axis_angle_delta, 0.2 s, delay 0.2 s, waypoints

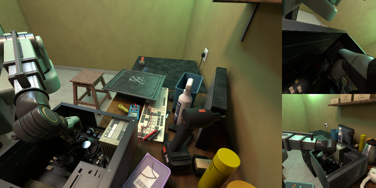R 118 -435 51, 8 -7 -99, 48 87 -3, 0, tips 15 37 125, 18 50 125, 6 45 64, -10 43 57. Camera 135 -865 523, 48 66 -58, 82 -58 2

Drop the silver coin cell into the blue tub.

position: -1.2 -1.2 6.0; rotation: -0.91 -0.06 -0.42 5.2; thumb: 0.1 1.1 -0.3; index: 0.1 -0.5 -0.2; middle: 0.0 -0.1 0.1; ring: 0.0 -0.1 0.1
